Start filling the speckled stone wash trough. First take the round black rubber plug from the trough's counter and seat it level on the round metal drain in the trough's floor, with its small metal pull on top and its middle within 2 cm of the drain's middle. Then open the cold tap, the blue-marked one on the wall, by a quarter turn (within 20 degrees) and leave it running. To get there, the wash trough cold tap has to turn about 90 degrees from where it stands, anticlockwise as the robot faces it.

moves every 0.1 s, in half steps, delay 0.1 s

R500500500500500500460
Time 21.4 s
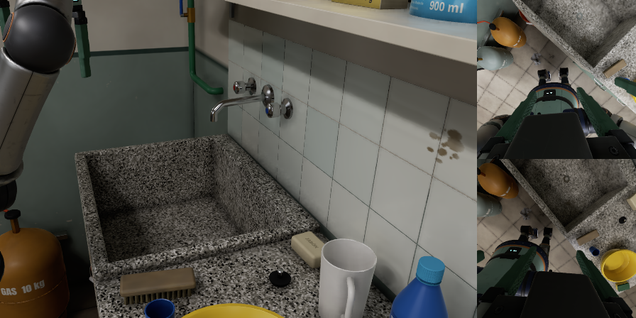C525 R418554463500600499592499461080e434527402 L375548479501600500592499462080e313523477

R510508498502502500460
R525520494502506498460e525518490
R545532488503512495462
R558544484505516493500
R568552480507520493500
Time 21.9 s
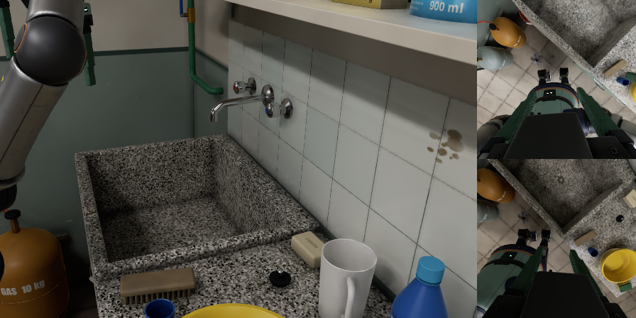C525 R426561461503600502589498454043e440532397 L375548479501600500592499462080e313523477

R578558479509522490500
R583562478507522491500
R584562480507522491500e526546453
R584562480509522490500e507534448
R583562478508522488500e510540450
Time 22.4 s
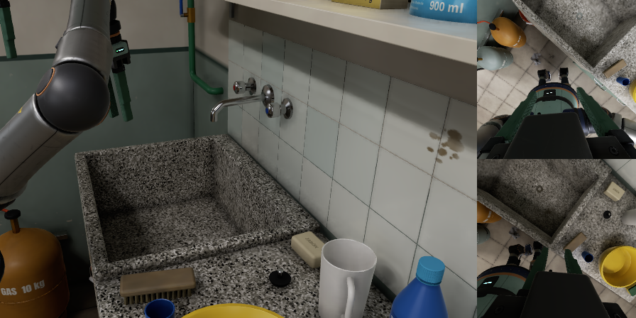C525 R448578455512599508577495437032e448544385 L375548479501600500592499462080e313523477

R583562476506524489500e511542458
R583562478507524491500e514546463
R583562476507522491500e521560466
R583562476507522491500e524570472
R585564475506524489500e520570474
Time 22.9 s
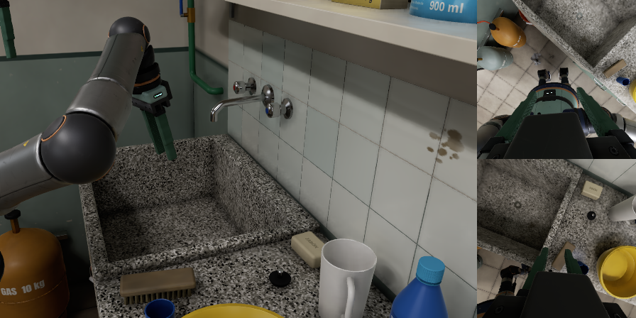C525 R470595449523597511562495421032e453560375 L375548479501600500592499462080e313523477

R585562475506524489500e508552474
R583560476508522488500e493528471
R585562473508524488500e485510472
R585562473507524491500e487500482
R585562473507526491500
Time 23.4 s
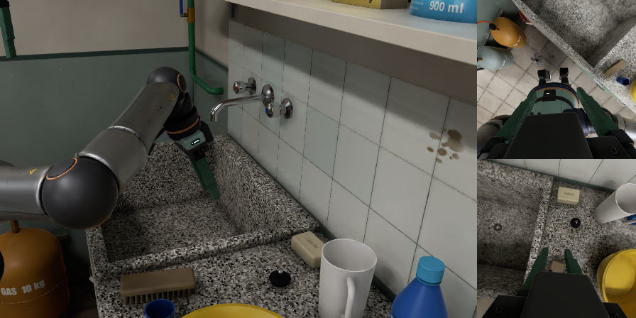C525 R493612443534593512543496410032e453567368 L375548479501600500592499462080e313523477

R577556477508528488500
R564548481510528486500
R560552486508522488500
R567564487505512493500
R565570489
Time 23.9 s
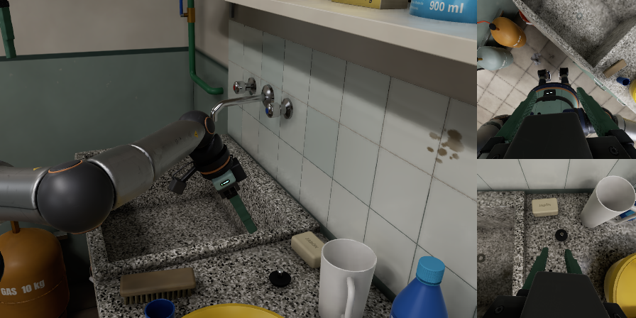C525 R512627439544589511524500403032e453569369 L375548479501600500592499462080e313524477

R556568493500502500500
R540558499
R527544502
R516528501
hold
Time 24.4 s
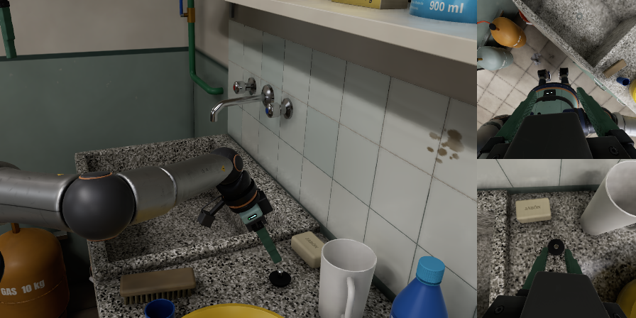C525 R522641438544589510523500403032e457574373 L375548479501600500592499462080e313524477

hold
hold
hold
R502522500
R504542501
R509550503
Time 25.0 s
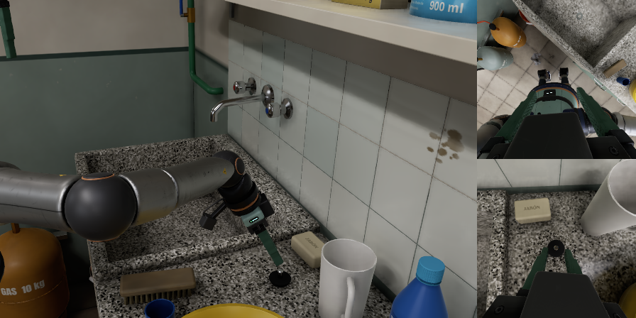C525 R522645438544589510523500403032e458575374 L375548479501600500592499462080e313524477

R513542502
R511532502
R509520503
R504510501
R502504500
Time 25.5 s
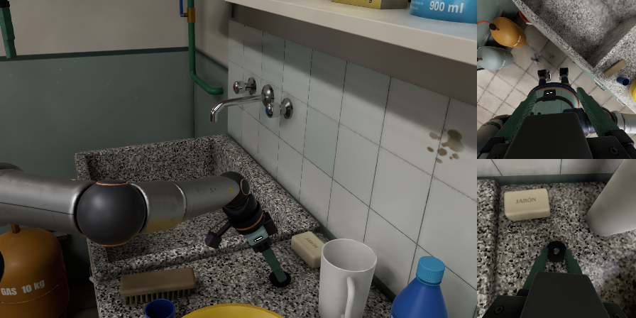C525 R525653439544589510523500403032e460579376 L375548479501600500592499462080e313524477

hold
hold
R500500500500500500468
hold
hold
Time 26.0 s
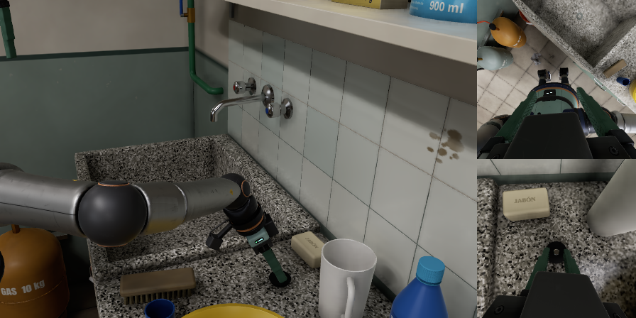C525 R525654439544589510523500403018e460579376 L375548479501600500592499462080e313524477

hold
hold
hold
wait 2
R500482500
R498462502
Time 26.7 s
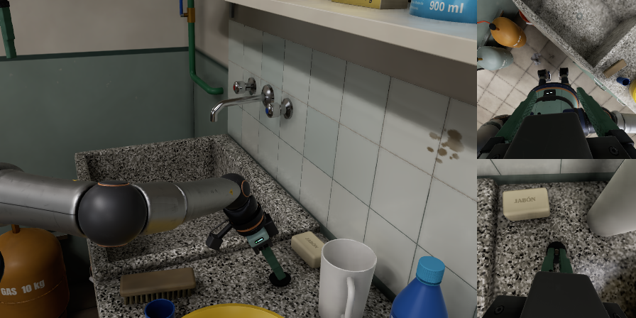C525 R525653439544589510523500403009e460578376 L375548479501600500592499462080e313524477

R495442507
R491432516500498500500
R481440534500492500500
R472456551500486500500
R465476567500478500500
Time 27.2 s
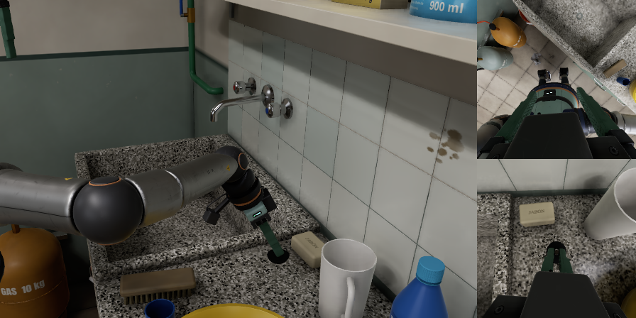C525 R522638444544589512527500404009e460578376 L375548479501600500592499462080e313524477

R459490578500472500500
R452500587500468500500
R449504594500468500500
R447504594500470500500
R447502594502470500500
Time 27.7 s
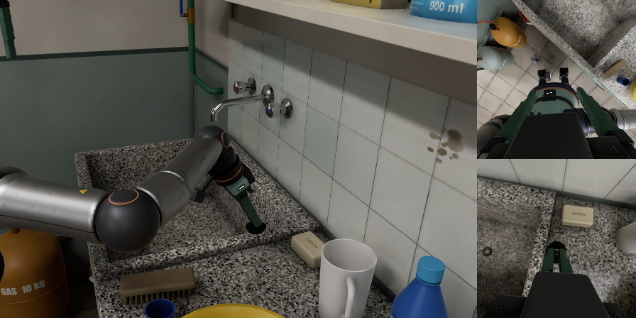C525 R509636466539589523551500414009e465590386 L375548479501600500592499462080e313524477

R445502597502470500500
R447504594500470500500
R445504595500470500500e505544578
R447504592500470500500e501534577
R447508592500468500500e498526571
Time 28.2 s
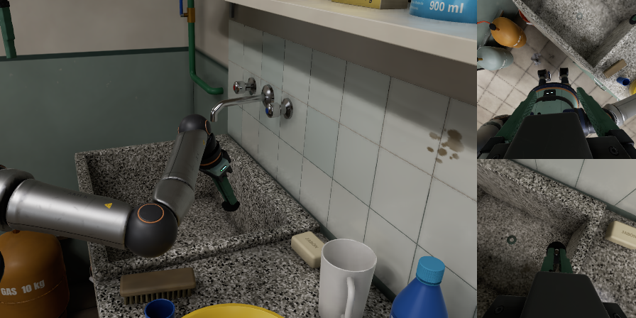C525 R495637492531589533573500432009e467603406 L375548479501600500592499462080e313523477

R448514590502466500500e494524570
R450522586502466498500
R454530575500468500500
R456540573500474500500
R458548574502484500500
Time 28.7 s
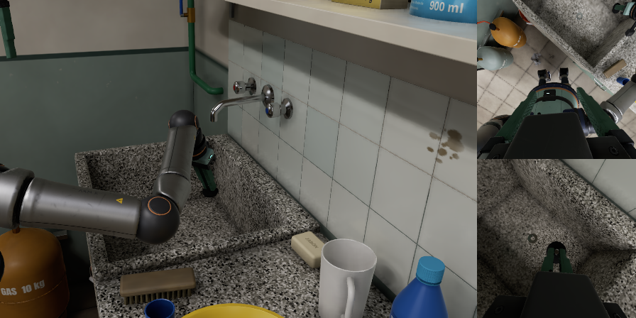C525 R481643514519589541590500457009e464610423 L375548479501600500592499462080e313523477

R461562570
R464572565
R469582554500500500500
R472586547
R477590543
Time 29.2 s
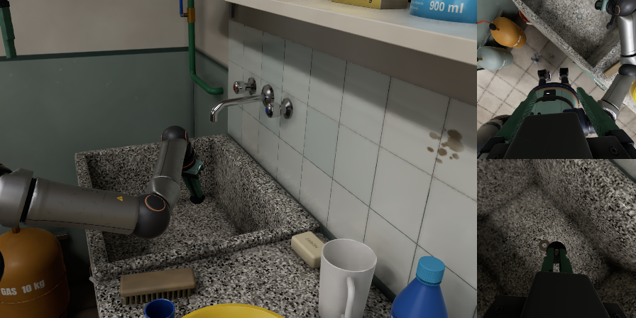C525 R471662532517589542592500461009e456619437 L375548479501600500592499462080e313523477

R478592538
R481584532
R484574527
R487556520
R491540516
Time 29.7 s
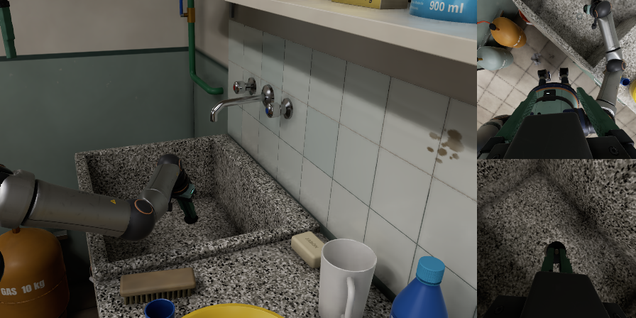C525 R466684541517589542592500461009e447626446 L375548479501600500592499462080e313523477

R495520509
hold
R500500500
hold
R500504500
R496520501
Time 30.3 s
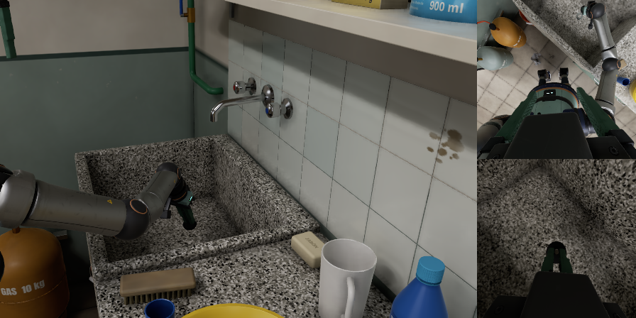C525 R465688543517589542592500461009e445627447 L375548479501600500592499462080e313523477

R494538501
R494556499
R492564501
R494560501500500498500
R496550501
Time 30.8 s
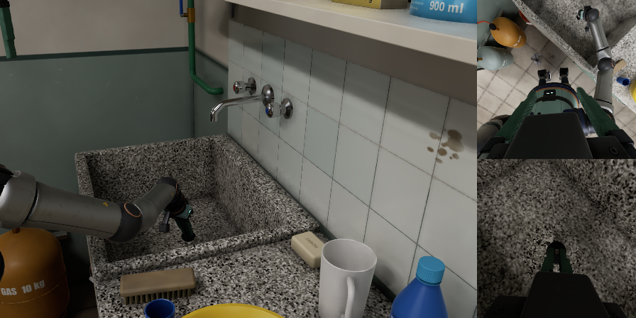C525 R463703543518589542592500461009e439630450 L375548479501600500592499462080e313523477

R498538498
R500526498
R500518500
R500514500
R498510502
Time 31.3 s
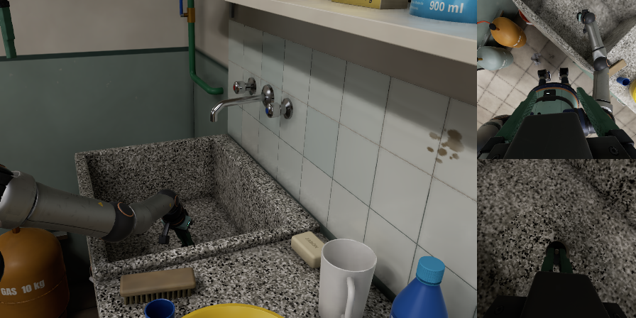C525 R463709543518589542592500461009e435632453 L375548479501600500592499462080e313523477

R500512500
hold
R500510498
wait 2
R500508498498500500540
R500506498498500500540
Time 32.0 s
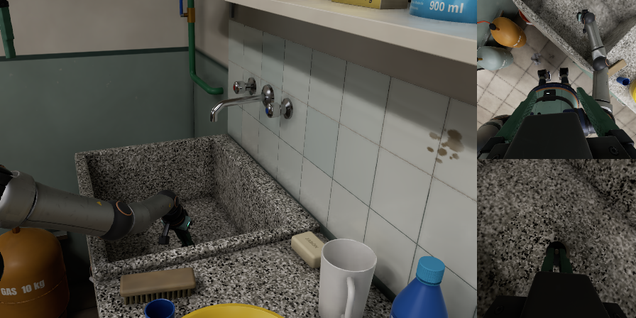C525 R463710543518589542592499461014e434631454 L375548478501600500592499462080e313523477

R500498500500500502540
R498486502502500502540
R500472500500500500538e522492486
R502458498
R503440495502502498500
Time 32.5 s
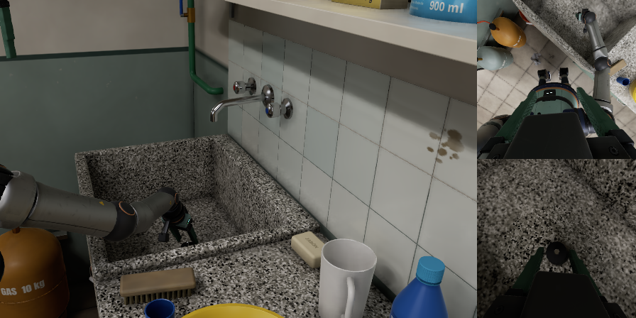C525 R463705543518589542592500461059e439630451 L375548479501600500592499462080e313524477

R507426493506506497500
R514412485511512494500
R519406481516518489500
R522398476520520486500
R522394476522520486500
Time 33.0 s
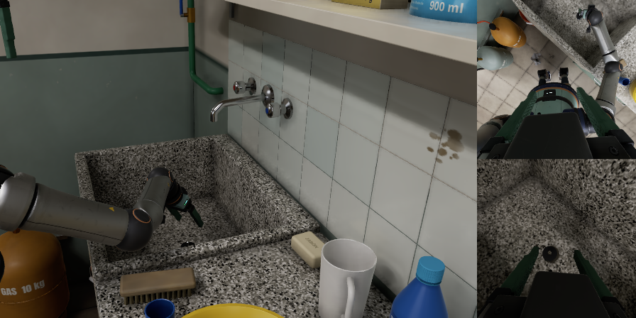C525 R467681538530582549586498450070e450628438 L375548479501600500592499462080e313524477

R524392476522522486500e532480460
R525394478520522486500
R529394479520522486500
R531394479522522484500
R533396480521520482500
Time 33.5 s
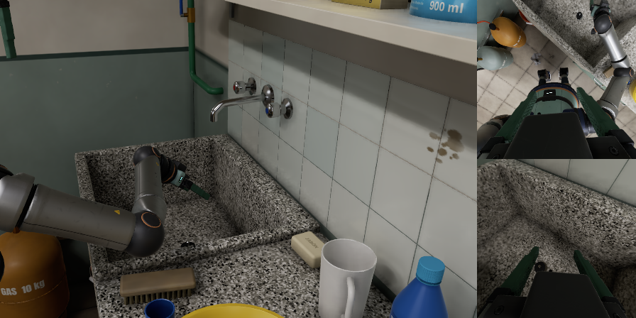C525 R475652532551566555574499433070e456623429 L375548479501600500592499462080e313524477

R535396482519520479500
R536400484518520477500e510478500
R536404486518518475500
R536408486518518473500
R536408488518518473500
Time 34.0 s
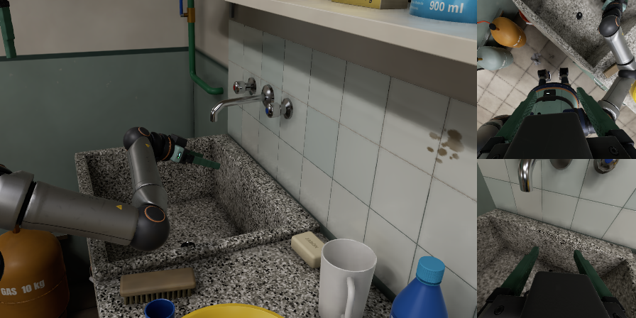C525 R484625527573542554561497420070e459619429 L375548479501600500592499462080e313523477

R539406489518518475500
R539410489518518475500
R539420491518518473500e504486510
R542432495518516473500e502486512
R551440501514514477500e500486514
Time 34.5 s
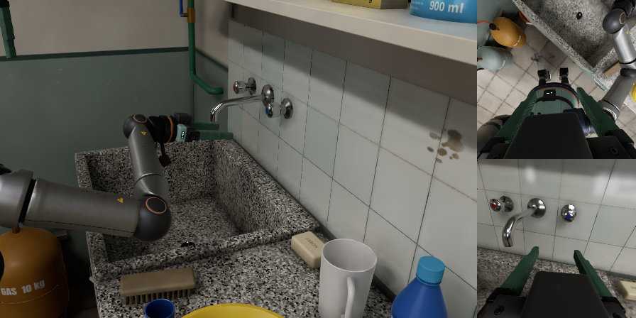C525 R495602525588513546546499411070e460615432 L375548479501600500592499462080e313523477

R558448508511512482500
R567460515508508486500
R570476520505506491500
R560488520501504496500
R543496517502502498500
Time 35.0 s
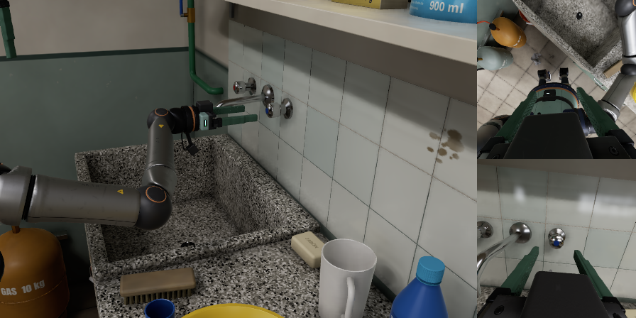C525 R512593529592501539539500408070e459612437 L375548479501600500592499462080e313523477

R524500508
hold
hold
hold
R518504509
R538506518
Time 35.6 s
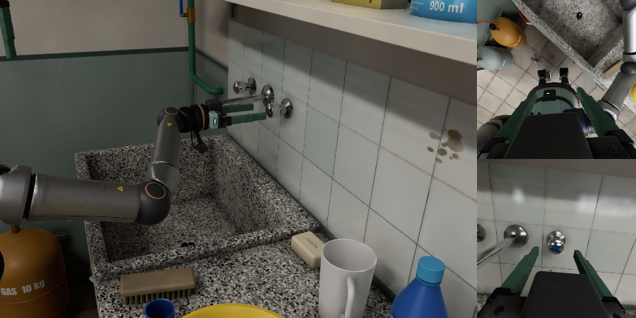C525 R515593530592500539539500408070e458611439 L375548479501600500592499462080e313523477

R542506519
R537502516
R526500512
R517500507
R509500505
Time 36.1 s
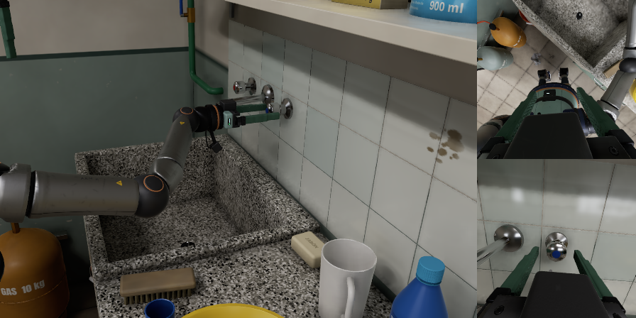C525 R525594535592500538538500408070e456609443 L375548479501600500592499462080e313523477

hold
hold
hold
R500502500500500500460
R500504500500500500460
R500504500500500500460
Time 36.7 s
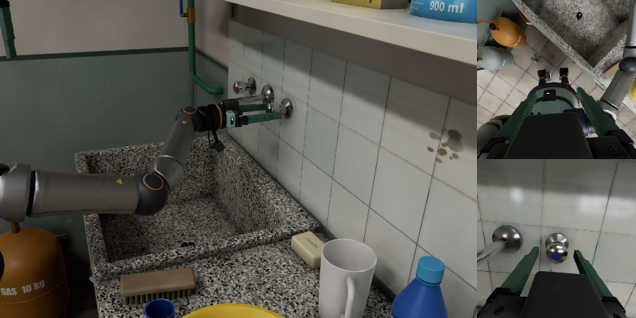C525 R526594535592500539539500408064e456609444 L375548479501600500592499462080e313523477

R500502500500500500460
R500500500500500500460
R500500500500500500460
R500500500500500500490
R500500500500500500490
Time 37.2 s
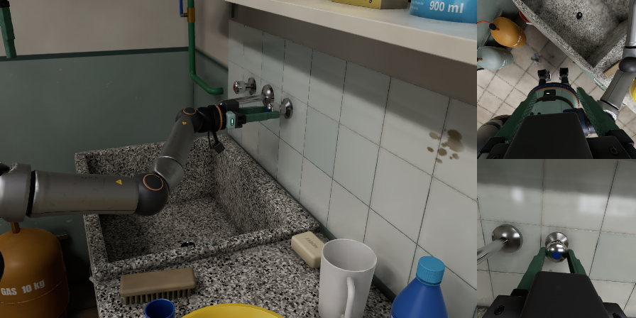C525 R526594535592500538538500408041e456609444 L375548479501600500592499462080e313523477

R500500500500500500490
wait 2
R500500500482500491500
R500500500461500484500
R500500500443500477500e509480494
R500500500428500472500
R498500502417500465500
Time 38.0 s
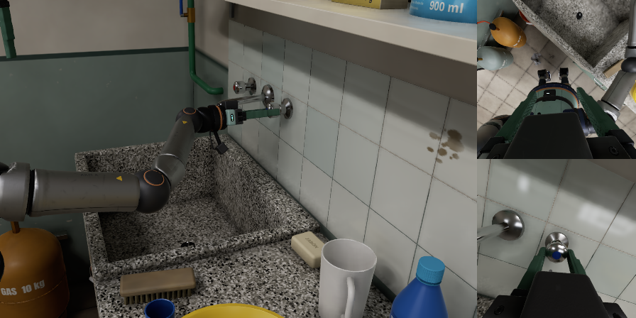C525 R526594535592500538535459416041e458606442 L375548478501600500592499462080e313523477

R498500502410500463500
R499500504410500463500
R499502504410500463500
R497502505421500467500
R497504507434500473500e502482500
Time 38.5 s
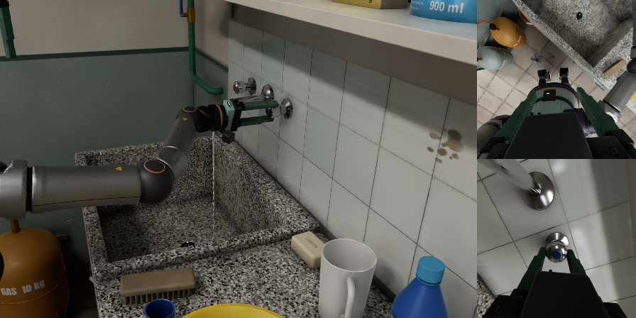C525 R526594534592501538511404474041e460600441 L375548478501600500592499462080e313523477

R497504507454500479500
R497506507467498485500
R497506507482498491500
hold
hold
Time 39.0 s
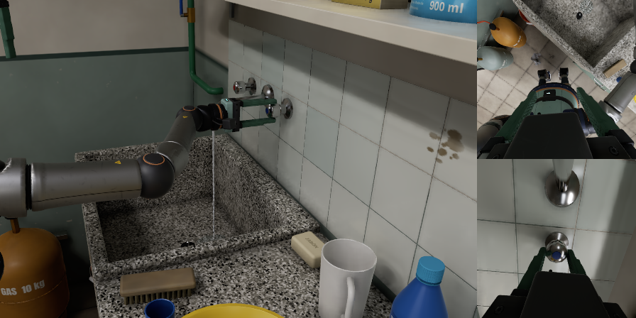C525 R526594534593501538500400500041e460598441 L375548478501600500592499462080e313523477

hold
hold
hold
hold
hold
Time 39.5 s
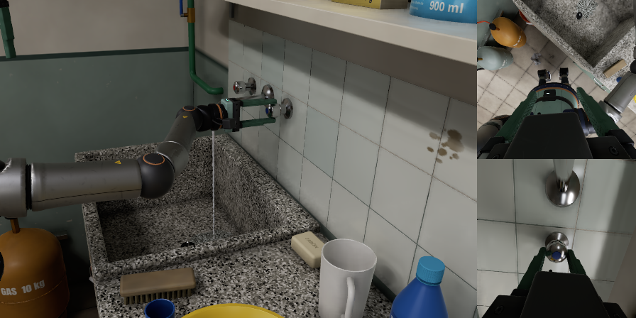C525 R526594534593501538500400500041e460598441 L375548478501600500592499462080e313523477

hold
hold
hold
R495506507502498500539
R490506504
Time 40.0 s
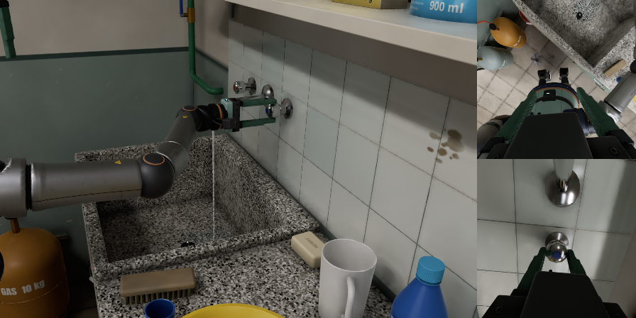C525 R526594535592501538501400500046e460598441 L375548478501600500592499462080e313523477

R479502494
R464498482
R445498477
R431500473
R426500470e510500476
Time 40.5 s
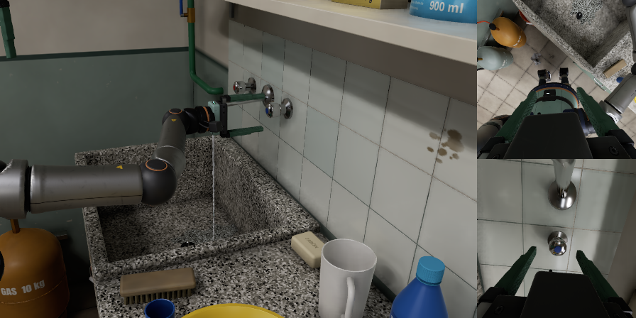C525 R514594530592500539500400500080e462600436 L375548479501600500592499462080e313523477

R428500470e508498478
R443500475
R459500485
R478500492
hold
